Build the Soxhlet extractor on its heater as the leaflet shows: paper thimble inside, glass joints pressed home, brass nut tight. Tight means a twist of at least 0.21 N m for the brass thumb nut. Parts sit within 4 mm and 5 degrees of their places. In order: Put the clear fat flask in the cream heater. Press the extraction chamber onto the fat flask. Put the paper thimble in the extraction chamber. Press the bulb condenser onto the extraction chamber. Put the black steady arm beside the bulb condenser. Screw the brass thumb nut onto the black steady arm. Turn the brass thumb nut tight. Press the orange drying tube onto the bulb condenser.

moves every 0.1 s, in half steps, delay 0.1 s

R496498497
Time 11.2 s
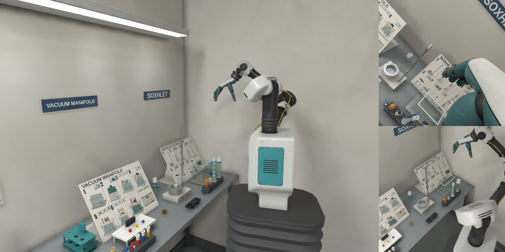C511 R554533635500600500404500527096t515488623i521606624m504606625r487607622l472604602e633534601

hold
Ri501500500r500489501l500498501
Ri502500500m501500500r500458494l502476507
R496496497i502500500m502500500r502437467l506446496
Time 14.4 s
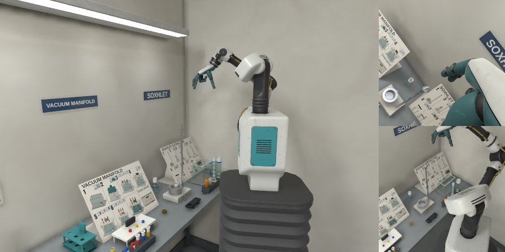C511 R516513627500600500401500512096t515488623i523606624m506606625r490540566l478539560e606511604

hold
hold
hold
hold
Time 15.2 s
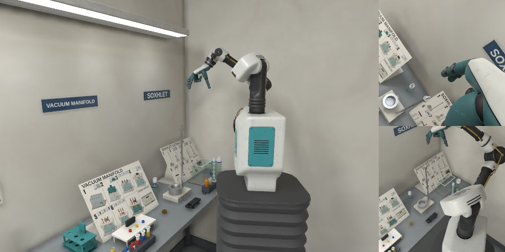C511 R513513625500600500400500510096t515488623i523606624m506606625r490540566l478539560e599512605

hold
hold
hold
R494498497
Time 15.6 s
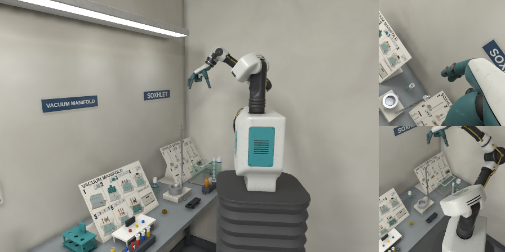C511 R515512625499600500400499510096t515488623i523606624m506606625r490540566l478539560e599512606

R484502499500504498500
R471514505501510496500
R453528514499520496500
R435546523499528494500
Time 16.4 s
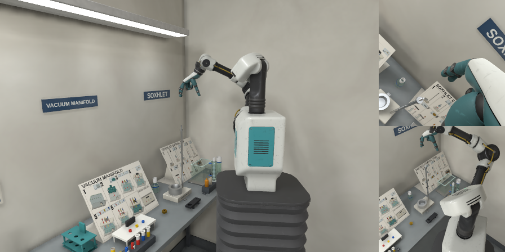C511 R495529633504600499408504538096t515488623i523606624m506606625r490540566l478539560e587514612

R392606514505540507500
R397610506504534511500
R409608498502528513500
R419606488500524514500
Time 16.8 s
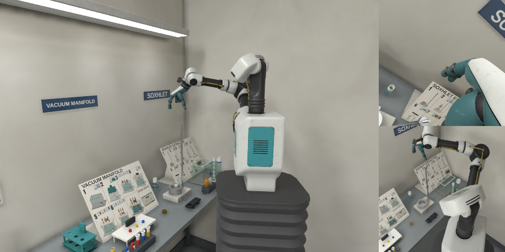C511 R476549635499600500419499558096t515488623i523606624m506606625r490540566l478539560e576520617

R432596480499520516500
R445582476497514516500
R459564477498510514500
R473544481496506510500
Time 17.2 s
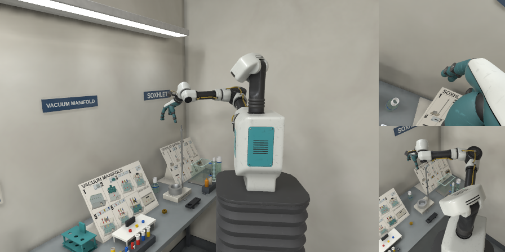C511 R465565632491600499425494566096t515488623i523606624m506606625r490540566l478539560e570526620

R486524487
R493508493
R499500496500500502500
hold
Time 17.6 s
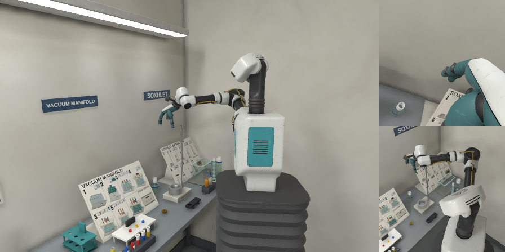C511 R462570630488599498427492568096t515488623i523606624m506606625r490540566l478539560e568529621

hold
R498496498
hold
hold
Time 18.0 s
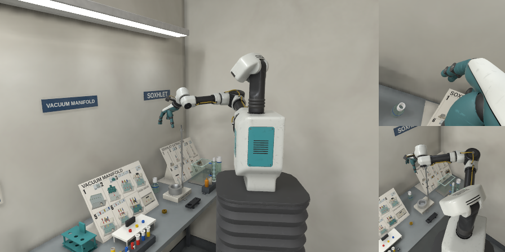C511 R462570630487599498427492568096t515488623i523606624m506606625r490540566l478539560e568531621

R500496500
R499494506502500502500
R498492514503502505500
R498488522503502505500
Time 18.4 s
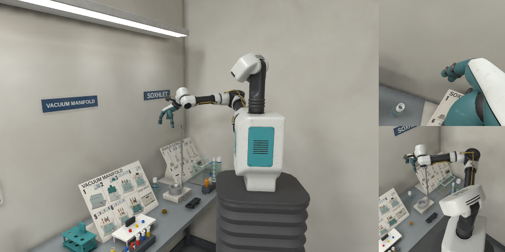C511 R462570631486599498427491568096t515488623i523606624m506606625r490540566l478539560e568531622

R498486532505502507500
R499486540505504509500
R498490546507504509500
R499492555507506509500
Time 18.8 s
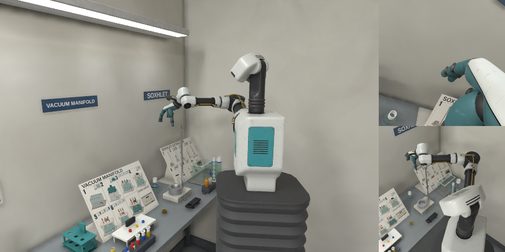C511 R462568638482598501429486569096t515488623i523606624m506606625r490540566l478539560e569538623

R500496559507506509500
R500502559507508509500
R500510559505510509500
R498518557505510507500e466596496
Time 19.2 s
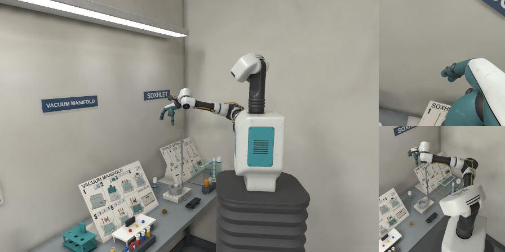C511 R462568650476597506433479571096t515488623i523606624m506606625r490540566l478539560e568551625

R495526552503510505500e457596490
R492534545504510501500e452592484
R488542534500510498500
R482550523499510496500
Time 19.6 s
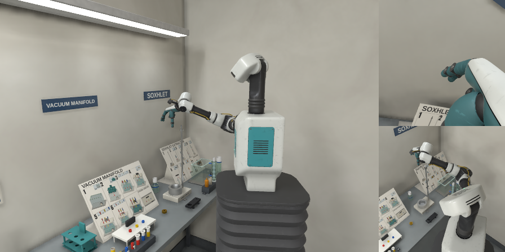C511 R461573660474596509438476575096t515488623i523606624m506606625r490540566l478539560e560569624

R476556510497508493500
R468558498497504491500
R464556486496502489500
R458554472496500489500
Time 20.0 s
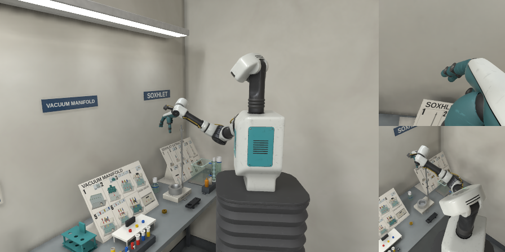C511 R456584662478597508440481578096t515488623i523606624m506606625r490540566l478539560e547585617

R456548460496498487500
R454544451497496485500
R455536445495494485500
R455530441495494485500
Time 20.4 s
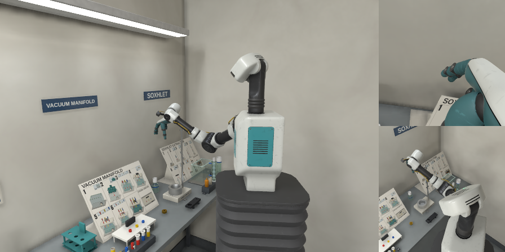C511 R448594655487599504438489577096t515488623i523606624m506606625r490540566l478539560e531594607

R460522440496492487500
R463516443498492487500
R469510448498492489500
R474506453497494491500
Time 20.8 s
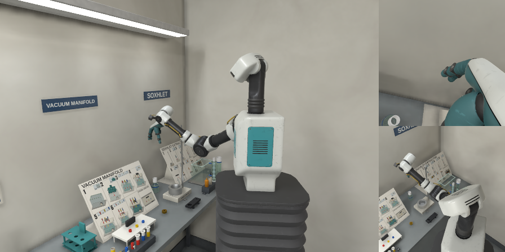C511 R440598645496600501433496574096t515488623i523606624m506606625r490540566l478539560e519596596

R478502462499494494500
R485500471
R491498480500496498500
R500498490500498498500
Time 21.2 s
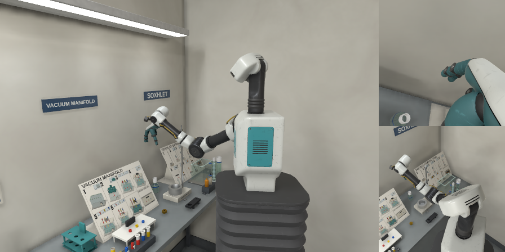C511 R436600638499600500431499572096t515488623i523606624m506606625r490540566l478539560e512596589

hold
hold
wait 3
R501494496
R503492494
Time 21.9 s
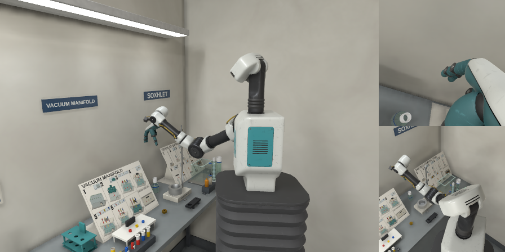C511 R436600638500600500430500572096t515488623i523606624m506606625r490540566l478539560e512596589

R503492494
hold
hold
R504518503t500505501i500492501m500494500
R505542507t500512501i500485501m500488500
